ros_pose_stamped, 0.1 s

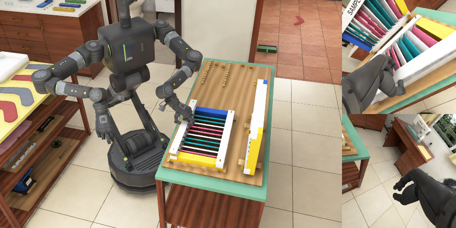R 462 -396 140, 1 0 -100, 93 -38 1, 9, tips 15 29 125, 24 51 126, 7 55 125, -10 43 56, -21 41 51. L 543 -8 77, -1 3 -100, -81 -59 -1, 19, tips 16 -23 107, 17 -70 108, 7 -45 63, -10 -43 56, -22 -42 50. Base. Camera 1533 -793 1171, -64 45 -63, 60 80 -3
right_pose: {position: {x: 0.4618, y: -0.3960, z: 0.1401}, orientation: {x: 0.831, y: 0.557, z: 0.004, w: 0.002}}
right_gripper: {position: 0.0090}
right_thumb: {thumb_x: 0.0151, thumb_y: 0.0290, thumb_z: 0.1248}
right_index: {index_x: 0.0240, index_y: 0.0510, index_z: 0.1259}
right_middle: {middle_x: 0.0066, middle_y: 0.0551, middle_z: 0.1255}
right_ring: {ring_x: -0.0100, ring_y: 0.0433, ring_z: 0.0559}
right_little: {little_x: -0.0212, little_y: 0.0415, little_z: 0.0512}
left_pose: {position: {x: 0.5433, y: -0.0077, z: 0.0772}, orientation: {x: -0.892, y: 0.452, z: 0.014, w: 0.011}}
left_gripper: {position: 0.0192}
left_thumb: {thumb_x: 0.0163, thumb_y: -0.0231, thumb_z: 0.1066}
left_index: {index_x: 0.0169, index_y: -0.0697, index_z: 0.1077}
left_middle: {middle_x: 0.0065, middle_y: -0.0449, middle_z: 0.0629}
left_ring: {ring_x: -0.0099, ring_y: -0.0429, ring_z: 0.0555}
left_little: {little_x: -0.0218, little_y: -0.0418, little_z: 0.0505}
base: {forward: 0.0000, left: 0.0000, turn_left: 0.000}

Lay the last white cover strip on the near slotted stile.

right_gripper: {position: 0.0088}
right_thumb: {thumb_x: 0.0150, thumb_y: 0.0291, thumb_z: 0.1247}
right_index: {index_x: 0.0245, index_y: 0.0529, index_z: 0.1255}
right_ring: {ring_x: -0.0102, ring_y: 0.0435, ring_z: 0.0556}
right_little: {little_x: -0.0212, little_y: 0.0414, little_z: 0.0513}
left_pose: {position: {x: 0.5451, y: -0.0063, z: 0.0765}, orientation: {x: -0.892, y: 0.452, z: 0.010, w: 0.012}}
left_gripper: {position: 0.0044}
left_thumb: {thumb_x: 0.0163, thumb_y: -0.0290, thumb_z: 0.1045}
left_index: {index_x: 0.0180, index_y: -0.0626, index_z: 0.1053}
left_middle: {middle_x: 0.0066, middle_y: -0.0450, middle_z: 0.0629}
left_ring: {ring_x: -0.0100, ring_y: -0.0432, ring_z: 0.0552}
left_little: {little_x: -0.0211, little_y: -0.0410, little_z: 0.0510}
